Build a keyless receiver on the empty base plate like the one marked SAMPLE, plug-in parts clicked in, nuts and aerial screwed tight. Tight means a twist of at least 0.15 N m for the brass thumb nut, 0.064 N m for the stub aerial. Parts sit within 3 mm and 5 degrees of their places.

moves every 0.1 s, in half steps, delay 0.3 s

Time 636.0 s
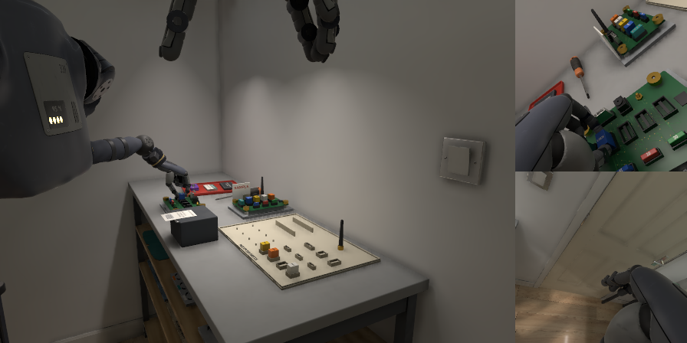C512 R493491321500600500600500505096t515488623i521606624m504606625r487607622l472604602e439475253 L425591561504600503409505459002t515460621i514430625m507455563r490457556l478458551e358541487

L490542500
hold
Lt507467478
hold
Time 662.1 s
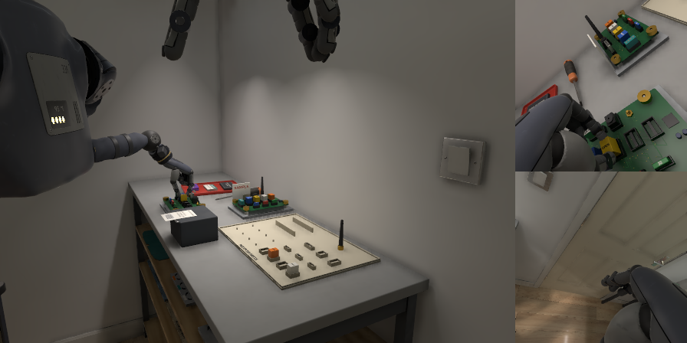C512 R493491322500600500600500505096t515488623i521606624m504606625r487607622l472604602e439475253 L430588555499600499410499456007t515469624i515439625m507455563r490457556l478458551e358541487

L497516500
L496518499t506462481
L496522499
hold
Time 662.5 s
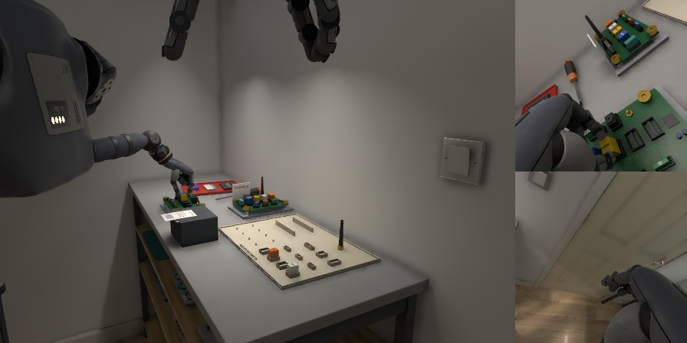C512 R493491322500600500600500505096t515488623i521606624m504606625r487607622l472604602e439475253 L430589555499600499410499456007t515469624i515439625m507455563r490457555l478458551e358541487

hold
L497516500t505464483
L497510500t505465484i507535482
L497504500
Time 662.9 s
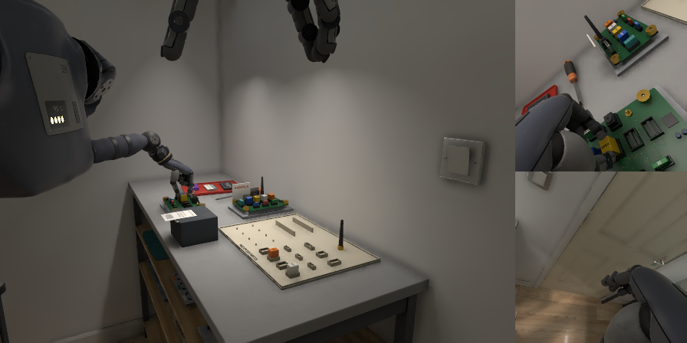C512 R493491322500600500600500505096t515488623i521606624m504606625r487607622l472604602e439475253 L430589555500600499410499456007t515469624i515439625m507455563r490457555l478458551e358541486

L499500502t505466485i507534483
L500496500502500504500
L500496497506500505500
L500498497505500504500t505467485i507533483
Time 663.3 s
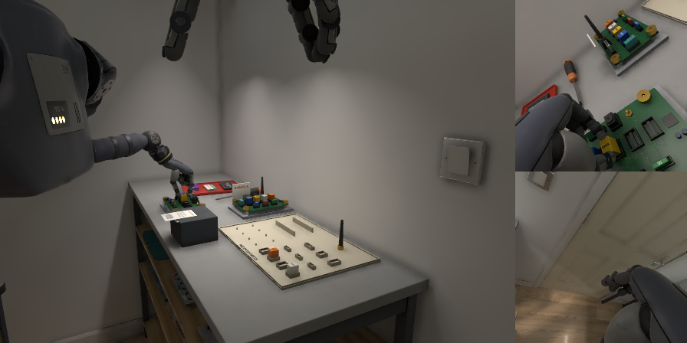C512 R493491323500600500600500505096t515488623i521606624m504606625r487607622l472604602e439475253 L430589555499600499410499456007t515469624i516439626m507455563r490457555l478458551e357541487

hold
Li507532484
Lt504466485
Li507533483
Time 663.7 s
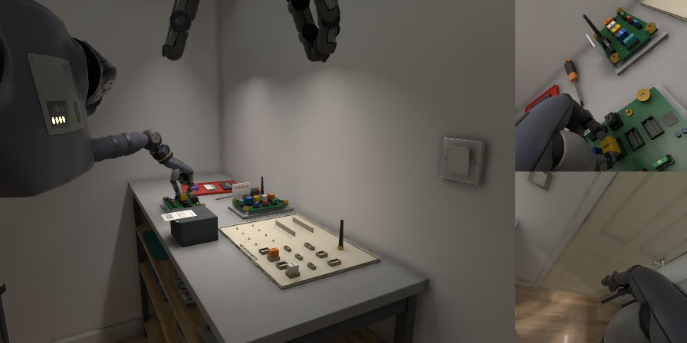C512 R493491323500600500600500505096t515488623i521606624m504606625r487607622l472604602e439475253 L430588555496600501410497456007t516469624i515439625m507455563r490457555l478458551e357540486

L502506501t503465484i507534482
L500514500t502476488i505523487
L497516500t502476488i505524487
Lt498505503i499493503m500502511r500503511l501503509
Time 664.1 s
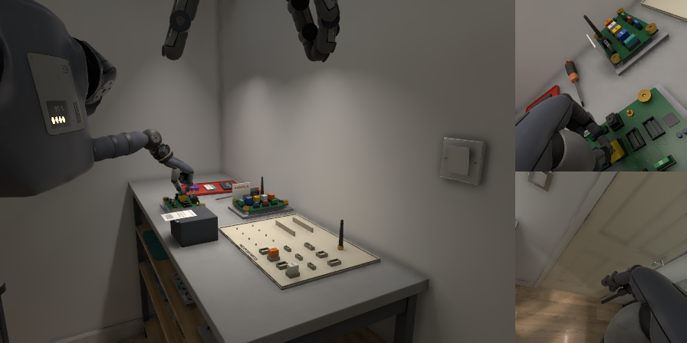C512 R493491322500600500600500505096t515488623i521606624m504606625r487607622l472604602e439475253 L431588555497600502410498456000t517458621i517450622m507455563r490457555l478458551e357540487

Lt498503503i499496503
Lt498501503
L496514502t498500502i499496501
L496506502t498500501
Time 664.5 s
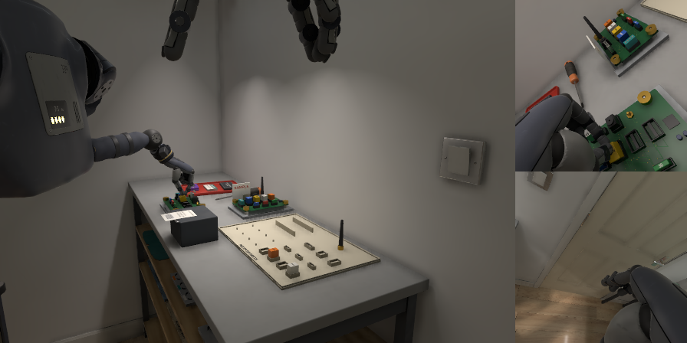C512 R493491322500600500600500505096t515488623i521606624m504606625r487607622l472604602e439475253 L431588555497600502410498456000t517459622i517446624m507457571r490460564l479461558e357541487

L496498502t499497499i501508498r500500499
L493494500499500494500t500496498i502511497m500500498r500499498l500500498
L491494496498502489500t500494498i502511497m500500497r500500497
L491496496499502492500t500496499i501507498r500500497l500500498
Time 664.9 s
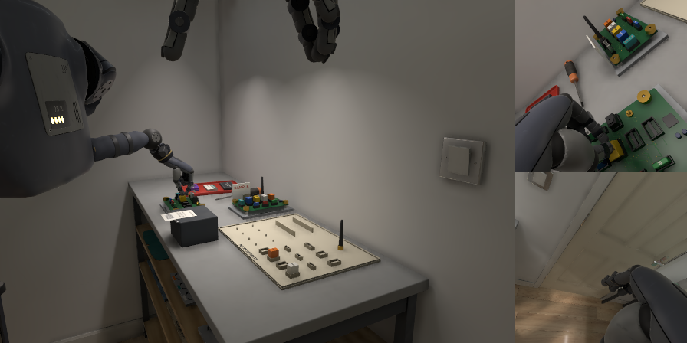C512 R493491323500600500600500505096t515488623i521606624m504606625r487607622l472604602e439475253 L430587555496600501410497456000t516457624i516444625m507457574r490460566l479461560e357540487

Lt500495498m500500498r500500498l500499498
Lt500494498i501508497
Lt501492497i502510496r500499499
Lt501490497i502511496m500500499l501500499
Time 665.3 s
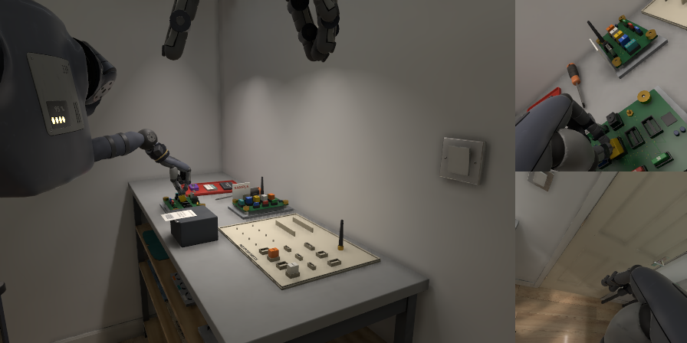C512 R493491322500600500600500505096t515488623i521606624m504606625r487607622l472604602e439475253 L429586554502600501410502457000t516458624i516447625m507457571r490460563l478461557e355541485

Lt501489496i502511496r500499499
Lt500494498i501507498m500500497r500500497l501499498
Lt499499499i500503499m500500497r500500497l500500498
L500500500t500499499m500499498r500499498
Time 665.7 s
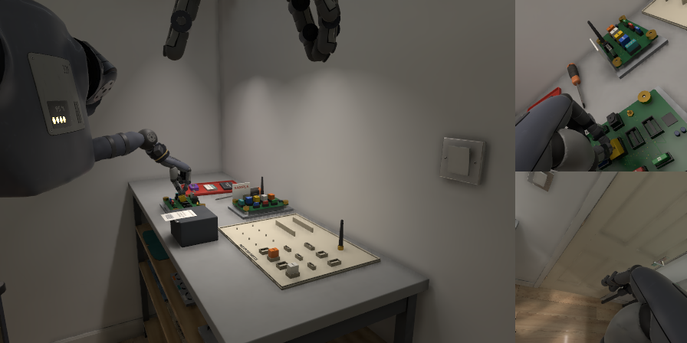C512 R493491323500600500600500505096t515488623i521606624m504606625r487607622l472604602e439475253 L429586554502600501410502457000t516457624i517447625m507457570r490459562l479460556e356541485

L497500500r500499500
L494500498r500500501
L492504497m500500501l500500501
L494508498i501503499
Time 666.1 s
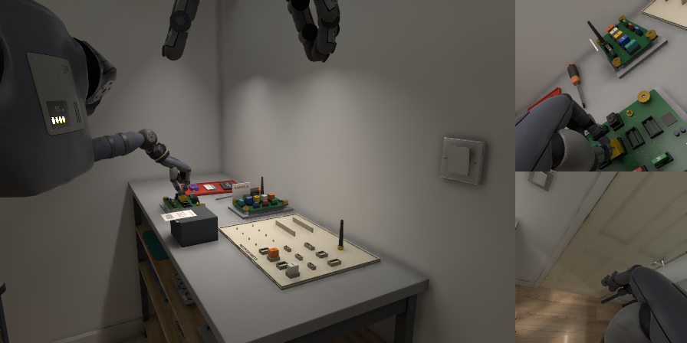C512 R493491323500600500600500505096t515488623i521606624m504606625r487607622l472604602e439475253 L429586554502600501410502457000t515459624i516447625m507456567r490459559l478460554e356541485

L500512500
L503514502l501500500
L505514504t500496499i501506498
L503514502t500494498i501508497
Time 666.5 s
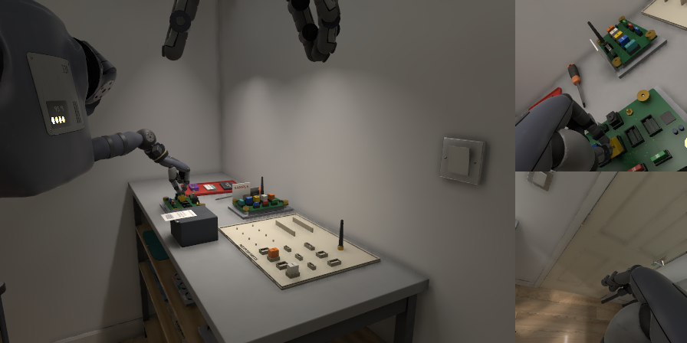C512 R493491322500600500600500505096t515488623i521606624m504606625r487607622l472604602e439475253 L428586554502600501410502457000t515458623i516446626m507456568r490459560l478460555e355541484

L502512501t500497499i500503499
hold
Lt500497499
Lt500497499
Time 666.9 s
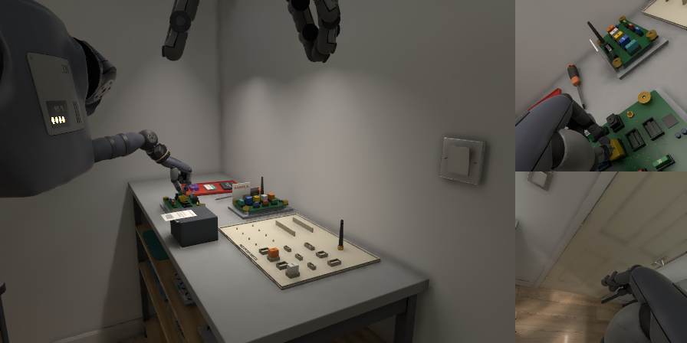C512 R493491322500600500600500505096t515488623i521606624m504606625r487607622l472604602e439475253 L430587554502600501410503457000t515459624i517448625m507456568r490459560l479460555e356541485

hold
L500512503
L502512504t500497499
L502512504t500497499i500501500
L502512504
L503512502
Lt501495498i501502499
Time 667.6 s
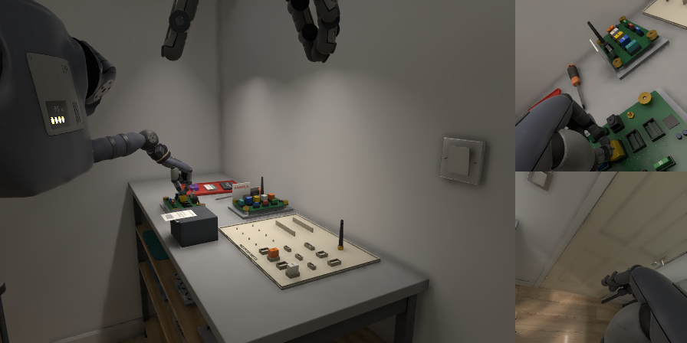C512 R493491322500600500600500505096t515488623i521606624m504606625r487607622l472604602e439475253 L430587555502600501410502457000t515460624i517448625m507456568r490459560l479460555e357541485

Lt502482493i503515493
Lt503477490i504520490m500500499r500500499
Lt503477490i504521490l500499499
L499512502t503476490i504522489m500500498r500499498
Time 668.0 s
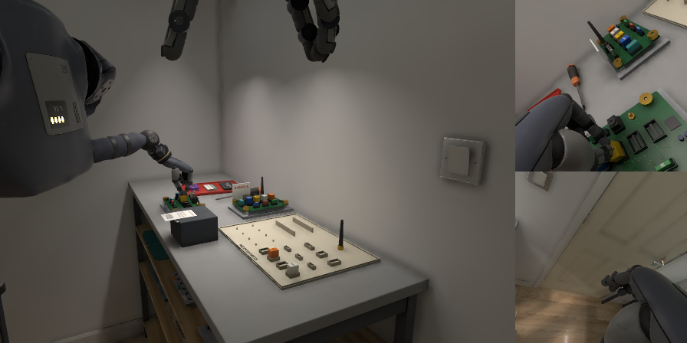C512 R493491322500600500600500505096t515488623i521606624m504606625r487607622l472604602e439475253 L431587555502600501410502457000t515460624i517449625m507456568r490459560l479460555e357541486

L500514503t504475489i505523488l500499499
L503516502t504474488i505524487l500500499
L503518502t504473487i505525486m500500499r500500499
L502520504t504472486i505526485l500500499
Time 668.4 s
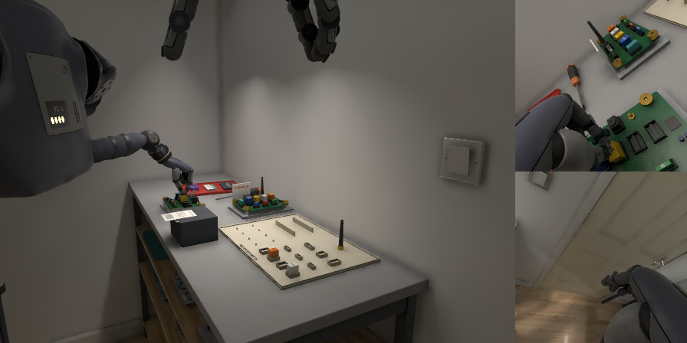C512 R493491322500600500600500505096t515488623i521606624m504606625r487607622l472604602e439475253 L431587555502600501410502457000t515458623i517449625m507456566r490458559l478459554e357541486

Lt504471486i505527485m500500499
Lt504470485i505527484m500499499r500499499
Lt505469484i506528483m500499499
L502518504t505468483i506529482m500500499l500499499
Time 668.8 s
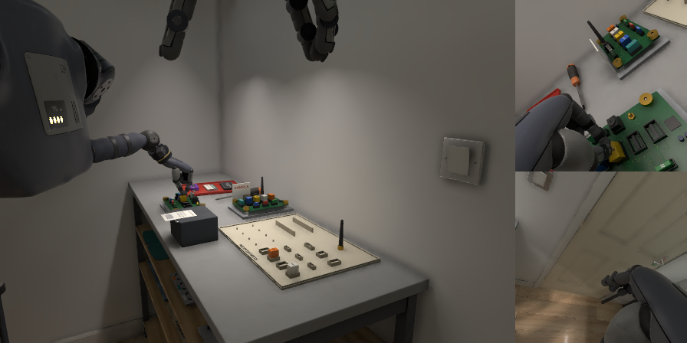C512 R493491322500600500600500505096t515488623i521606624m504606625r487607622l472604602e439475253 L431587555502600501410502457000t515458624i517450624m507455565r490458558l478459552e358541486

L500510503i506530482m500500499r499500499
L497500500i506529482m500500499
L494494498503500492500
L488490493509500482500m500500499r500499499
L484492491511500476500t506476488i505523487m500500501r500500501l501501501
L484494491512498474500t504496497i501504496m500501505l500500502
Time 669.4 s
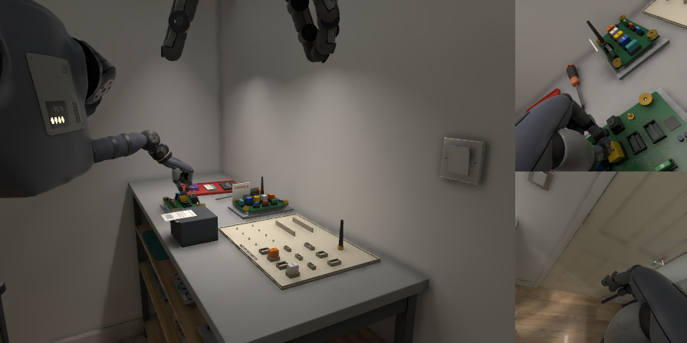C512 R493491323500600500600500505096t515488623i521606624m504606625r487607622l472604602e439475253 L431587555502600501410502457000t513457623i517449625m507455564r490457557l478458551e357542485

L491498496509498482500t502515501i498486501r500501505l501503505
L498502499t501519501i498482501m499501508r500502508l501502506
hold
Lt500509501m500500505l500500504
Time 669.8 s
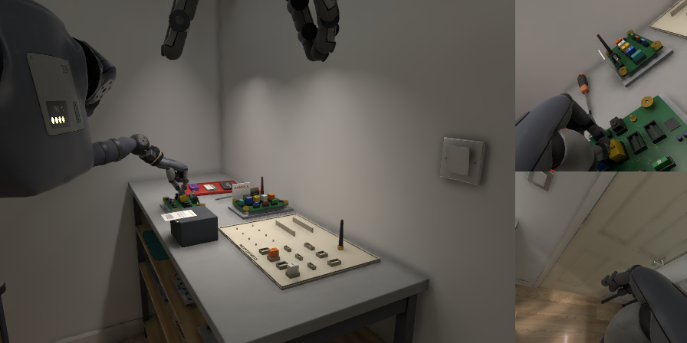C512 R493491322500600500600500505096t515488623i521606624m504606625r487607622l472604602e439475253 L428585554519598509412521457000t514458623i517448624m507456566r490458558l478459553e354547475

Lr500500502l500500502
hold
hold
L502504501498500506500
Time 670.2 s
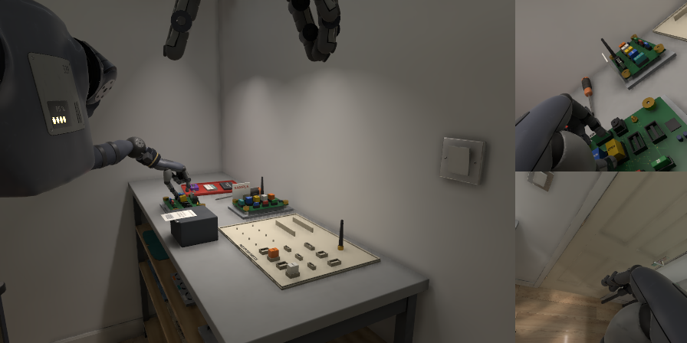C512 R493491323500600500600500505096t515488623i521606624m504606625r487607622l472604602e439475253 L428586554520597510412523458017t515476624i515431625m506456573r490459565l478461559e354547474

L506508502495502514500
L506512502494502511500
L503514502496500505500
L502514501
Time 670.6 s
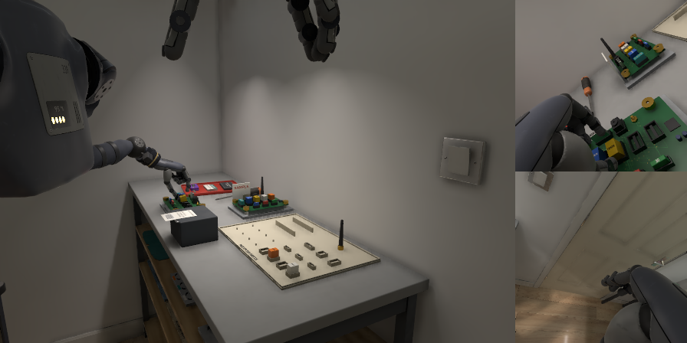C512 R493491323500600500600500505096t515488623i521606624m504606625r487607622l472604602e439475253 L428586554519598509412521457018t515476625i515430625m507456574r490459566l478461560e354546475

L501510498
L500506500
hold
hold
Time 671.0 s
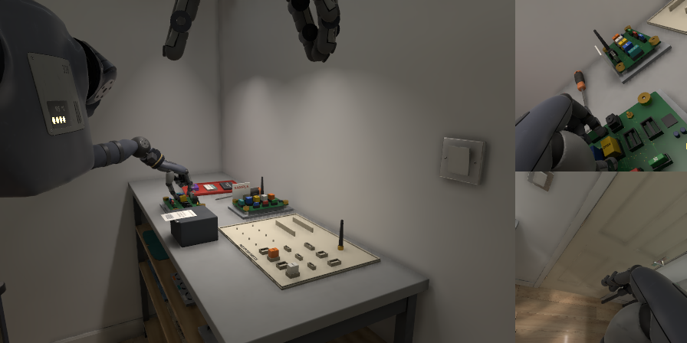C512 R493491323500600500600500505096t515488623i521606624m504606625r487607622l472604602e439475253 L429589554514599506411515458018t515476625i515430625m507456574r490459566l478461560e355546478

L500500500t500497500i500502500
Lt500493500i500505500
Li500505500
Lt500494500i500505500
Lt500495500i500505500
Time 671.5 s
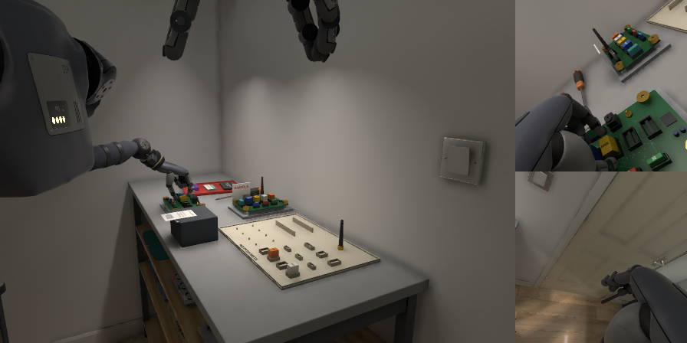C512 R493491323500600500600500505096t515488623i521606624m504606625r487607622l472604602e439475253 L429590554514599506411515457017t515476625i515430625m507456574r490459566l478461560e356546478

Lt500498499i500502499
Lt501487496i502513496m500500499r500500498l501500499
Lt502476491i504524491m500500497r500500497l501500497
Lt504469487i506530487
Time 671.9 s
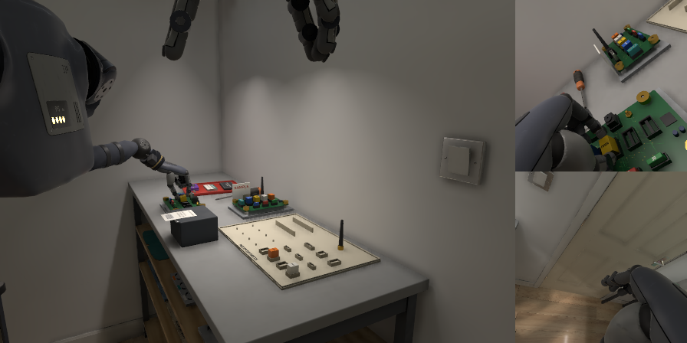C512 R493491323500600500600500505096t515488623i521606624m504606625r487607622l472604602e439475253 L429590554514599506411515457007t515469624i515436625m507456574r490459565l479461559e356546478

Lm500500497r500500497l501500497
Lm500500497r500500497
Lm500500497l501499498
Lm500500497r500500497l500500498
Lt504469486i506530486m500500497l500500498
Lt504468485i506531485m500500497r500499497l500500498
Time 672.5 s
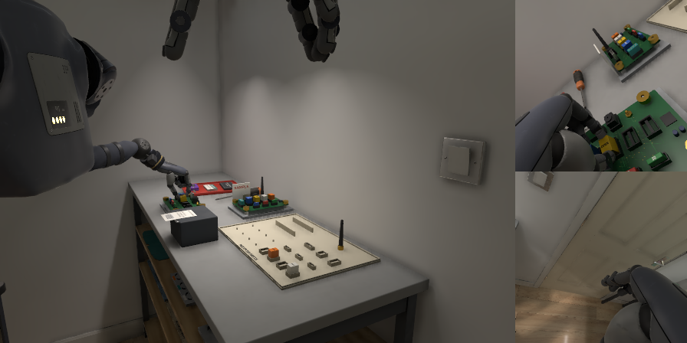C512 R493491323500600500600500505096t515488623i521606624m504606625r487607622l472604602e439475253 L429590554514599506411515457006t515468624i515437625m507456569r490459561l479461555e356546478

L498498499500498500500
L500498500498498506500m500500497r500499498l500499498
L503498500496498512500
L504500501494500515500
L504500501492500514500m500499499r500499499l500499499
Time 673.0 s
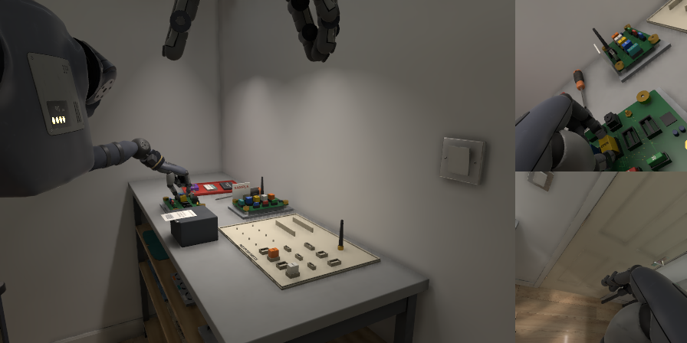C512 R493491323500600500600500505096t515488623i521606624m504606625r487607622l472604602e439475253 L429590554513599506411515457006t515467624i516437625m507456565r490459558l479460553e356545478

L504502501494500511500
hold
hold
L498500499
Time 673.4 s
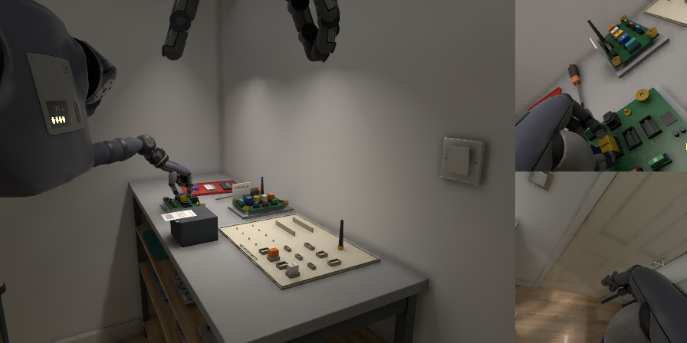C512 R493491323500600500600500505096t515488623i521606624m504606625r487607622l472604602e439475253 L430590554504600502410504456006t515468624i516438625m507455563r490458557l478459551e357543483

L500498500
L500498500499498502500
hold
L500496500
hold
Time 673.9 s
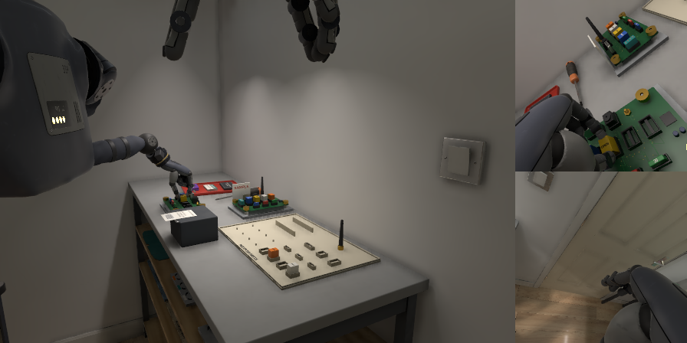C512 R493491323500600500600500505096t515488623i521606624m504606625r487607622l472604602e439475253 L430590554502600501410503456007t515468624i516438625m507455563r490458556l478459551e357543484

hold
L498500499
hold
hold
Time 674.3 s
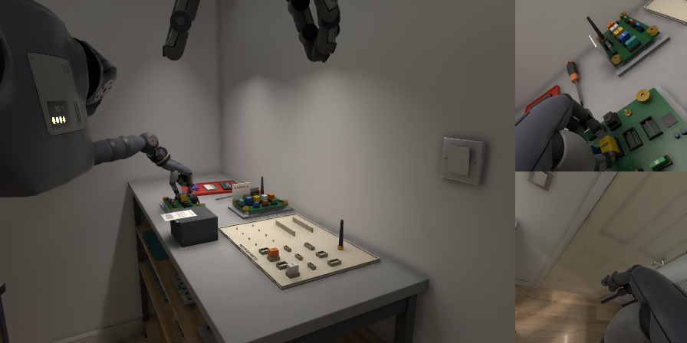C512 R493491323500600500600500505096t515488623i521606624m504606625r487607622l472604602e439475253 L430589554502600501411502455007t515468624i516438625m507455563r490458556l478459551e357542484

L498500499499500502500
L497502500498500503500
L499504502
hold
hold
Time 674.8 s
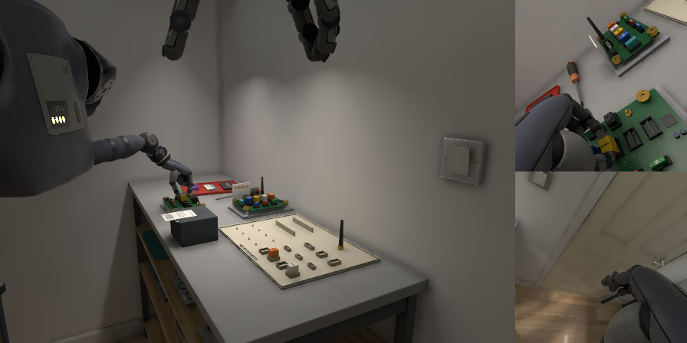C512 R493491323500600500600500505096t515488623i521606624m504606625r487607622l472604602e439475253 L430589554502600501411502455007t515468624i516438625m507455563r490458556l478459551e357542484

L498508499500500503500t505466484i506531485r499499499
L498512499t505465483i506532484
L497510500499500502500
L497510500
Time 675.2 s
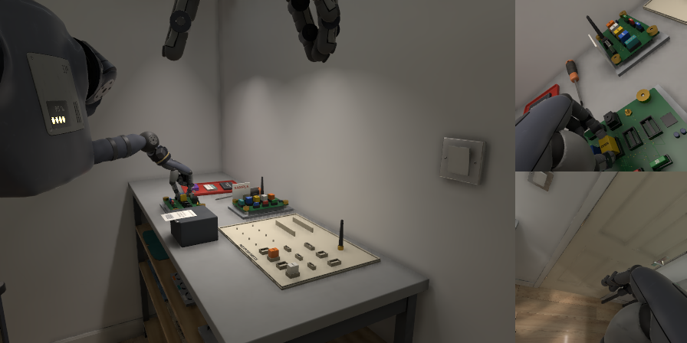C512 R493491323500600500600500505096t515488623i521606624m504606625r487607622l472604602e439475253 L430589554501600500411501455007t515468624i516438625m507455563r490458556l478459551e357542485

hold
hold
L497512500t506462480i507536481
L497516500499500502500t506461480
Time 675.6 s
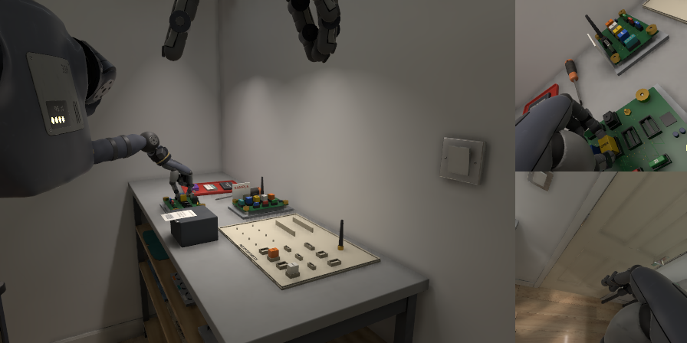C512 R493491322500600500600500505096t515488623i521606624m504606625r487607622l472604602e439475253 L430589554500600500411500455006t515468624i515438625m507455563r489457556l478459551e357542485

L497518500
L497520500i507537480
hold
L497520500
hold
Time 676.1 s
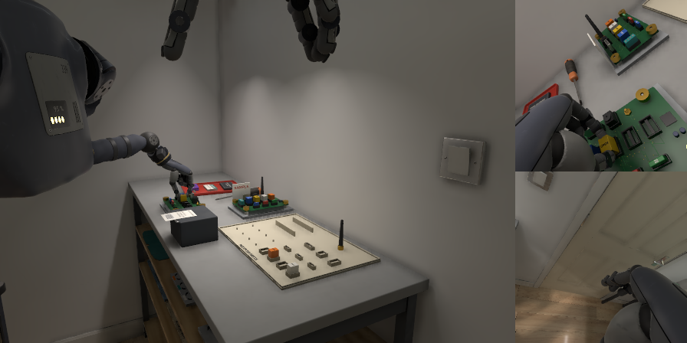C512 R493491322500600500600500505096t515488623i521606624m504606625r487607622l472604602e439475253 L430589554500600500411500455006t515467624i516438625m507455563r489457556l478459551e357542485

hold
L497514500i507536481
L497508500t506462481i507535482
L498504499499498502500
L498502499t506463482
L498506499
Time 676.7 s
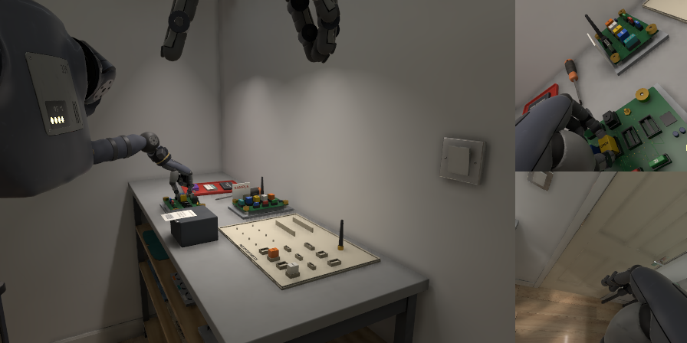C512 R493491322500600500600500505096t515488623i521606624m504606625r487607622l472604602e439475253 L430589554500600500411500455006t515468624i516438625m507455563r489457556l478459551e357542485

L497510500i507534483
L497514500
L497518500
hold
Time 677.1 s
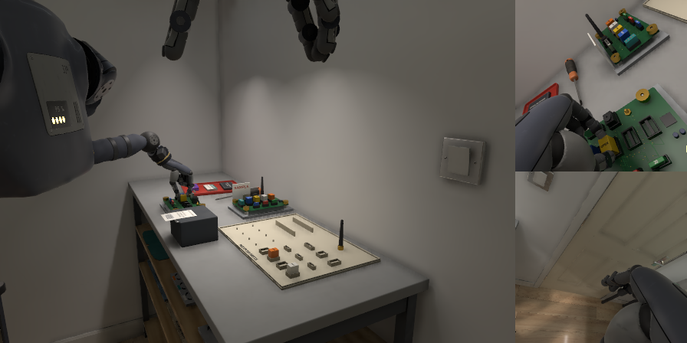C512 R493491322500600500600500505096t515488623i521606624m504606625r487607622l472604602e439475253 L430589554500600500411500454006t515468624i515438625m507455563r489457556l478459551e357542485

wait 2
L498516499
L498514499
L498516499
hold
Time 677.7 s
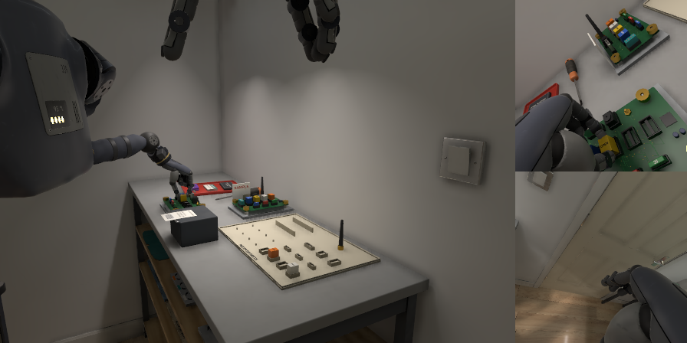C512 R493491322500600500600500505096t515488623i521606624m504606625r487607622l472604602e439475253 L430589554500600500411500454006t515468624i515438625m507455563r489457556l478459551e357542485

hold
L498512499497500500500
L497508500494500501500
L497506500
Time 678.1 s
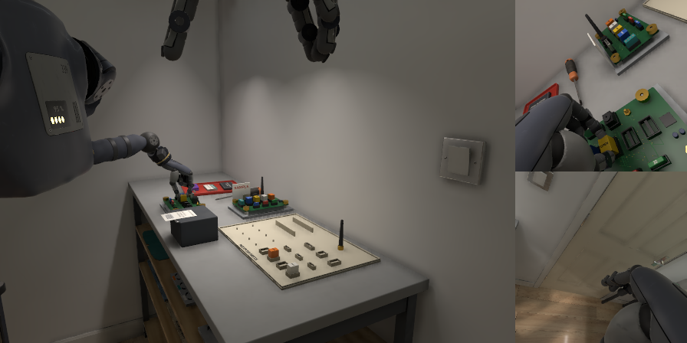C512 R493491322500600500600500505096t515488623i521606624m504606625r487607622l472604602e439475253 L430589554500600500411500454006t515468624i515438625m507455563r489457556l478459551e357542485

L497504500496500499500
hold
L498504499
hold
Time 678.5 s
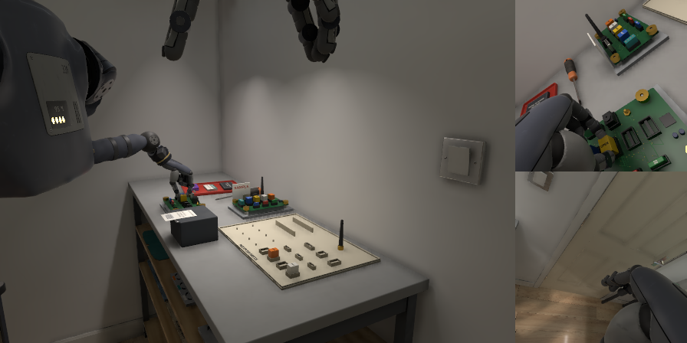C512 R493491323500600500600500505096t515488623i521606624m504606625r487607622l472604602e439475253 L430589554500600498411499455006t515468624i515438625m507455563r489457556l478459551e357542485

hold
L498508499
L498512499
L498518499497500500500
L497522500
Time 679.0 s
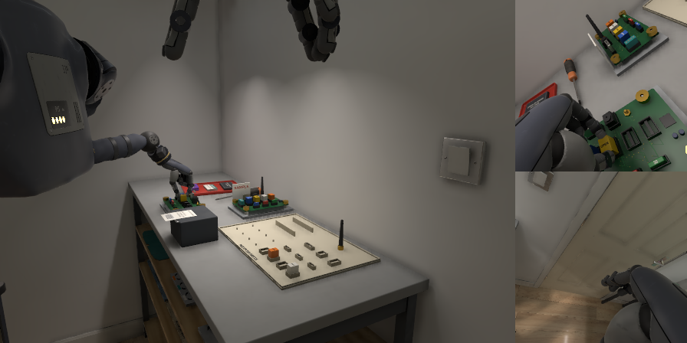C512 R493491323500600500600500505096t515488623i521606624m504606625r487607622l472604602e439475253 L430589554500600497411499455006t515468624i515438625m507455563r489457556l478459551e357542485

hold
hold
hold
L498522499t507461480i508536481
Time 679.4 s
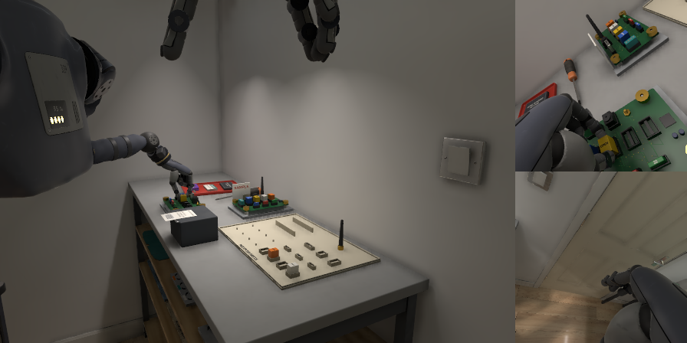C512 R493491322500600500600500505096t515488623i521606624m504606625r487607622l472604602e439475253 L430589554501600497411500455006t515467624i515438625m507455563r489457556l478459551e358542486

L497524498
L496526499t506461480i508537480
L496526499
hold
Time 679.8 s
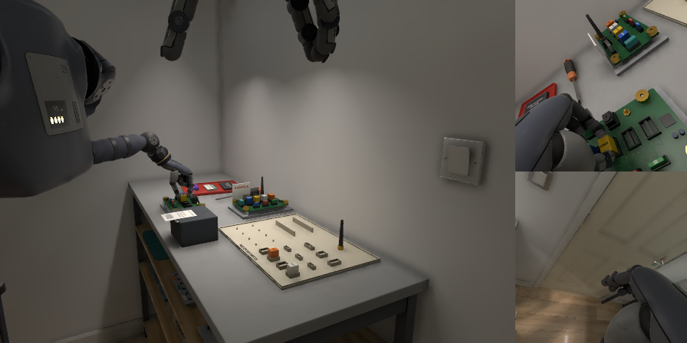C512 R493491322500600500600500505096t515488623i521606624m504606625r487607622l472604602e439475253 L430590554501600497411500455006t515467624i515438625m507455563r489457556l478459551e358542486

hold
L494528498t507457475i509542475
L492532497t507456474i510543474
L490534497t507456474i510544473
